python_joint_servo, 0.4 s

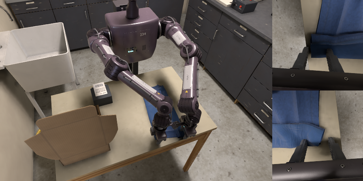R joints 94 -4 -126 47 -67 30 61, 593 -36 817, -7 1 -100, 99 -12 -7, 47. L joints 93 1 -128 41 -70 33 36, 618 118 818, -8 1 -100, -99 12 9, 40. Torso joints 682. Base. Camera 1023 -309 1759, -64 22 -74, 32 95 0
right.servo_j([1.645, -0.071, -2.192, 0.813, -1.171, 0.528, 1.071])
right.gripper.move(0.047)
left.servo_j([1.627, 0.017, -2.241, 0.711, -1.214, 0.577, 0.632])
left.gripper.move(0.040)
torso.move(0.682)
base.move(0.000, 0.000, 0.000)

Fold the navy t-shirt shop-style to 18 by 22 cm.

right.servo_j([1.639, -0.075, -2.199, 0.804, -1.166, 0.533, 1.069])
right.gripper.move(0.042)
left.servo_j([1.623, 0.019, -2.240, 0.713, -1.211, 0.573, 0.633])
left.gripper.move(0.034)
torso.move(0.683)
base.move(0.000, 0.000, -0.001)
